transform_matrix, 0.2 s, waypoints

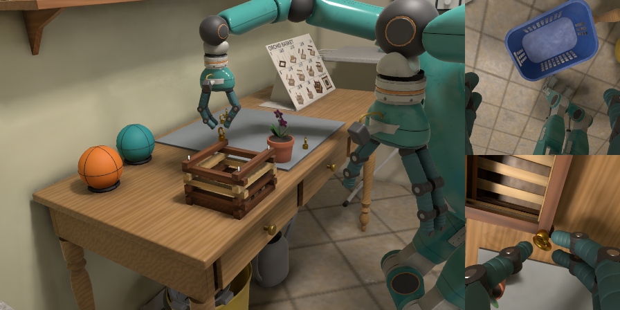R 604 -81 174, 0 -2 -100, 98 -19 0, 19, tips 0 -19 146, 12 17 146, -12 17 146. L 310 424 219, 0 0 -100, 56 -83 1, 126, tips 0 75 145, 12 -74 147, -12 -74 147. Base. Camera 477 954 514, 9 -92 -39, -100 -7 -5
right matrix: 0.188 0.982 0.000 0.604 0.982 -0.188 -0.016 -0.081 -0.016 0.003 -1.000 0.174; gripper: 0.019; thumb: 0.000 -0.019 0.146; index: 0.012 0.017 0.146; middle: -0.012 0.017 0.146
left matrix: 0.828 0.560 0.002 0.310 0.560 -0.828 -0.005 0.424 -0.001 0.005 -1.000 0.219; gripper: 0.126; thumb: 0.000 0.075 0.145; index: 0.012 -0.074 0.147; middle: -0.012 -0.074 0.147
base: 0.000 0.000 0.000

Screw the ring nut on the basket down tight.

right matrix: -0.332 0.943 0.001 0.601 0.943 0.332 -0.017 -0.082 -0.017 -0.005 -1.000 0.174; gripper: 0.020; index: 0.012 0.018 0.146; middle: -0.012 0.018 0.146
